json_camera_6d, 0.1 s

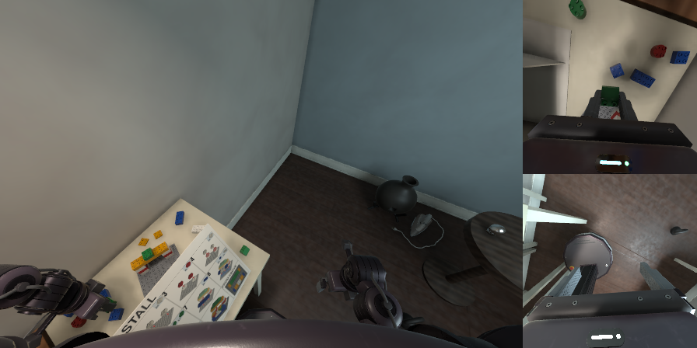R 248 371 590, 0 67 74, 100 -1 1, 110. L -476 399 555, 0 66 75, -93 -27 24, 30. Base. Camera 803, 0 -67 -75
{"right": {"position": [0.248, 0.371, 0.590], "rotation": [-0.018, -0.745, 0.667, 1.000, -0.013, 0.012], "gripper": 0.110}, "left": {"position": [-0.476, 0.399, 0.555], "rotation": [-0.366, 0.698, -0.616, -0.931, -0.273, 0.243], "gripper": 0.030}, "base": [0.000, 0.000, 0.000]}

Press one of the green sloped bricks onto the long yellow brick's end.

{"right": {"position": [0.248, 0.371, 0.590], "rotation": [-0.018, -0.745, 0.667, 1.000, -0.013, 0.012], "gripper": 0.110}, "left": {"position": [-0.467, 0.343, 0.581], "rotation": [-0.567, 0.615, -0.549, -0.824, -0.420, 0.380], "gripper": 0.020}, "base": [0.000, 0.000, 0.000]}
